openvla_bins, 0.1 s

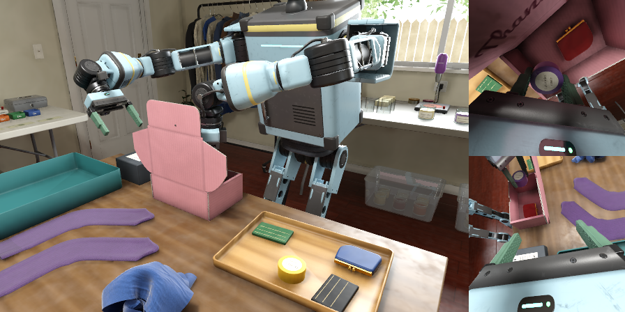R -340 -91 992, 58 80 -15, -59 28 -76, 110. L -67 31 933, 0 93 36, -8 -36 93, 56. Base. Camera 1277, -1 -94 -35

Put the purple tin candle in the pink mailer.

128 128 128 128 128 128 255 128 131 129 128 128 128 107 128 128 128
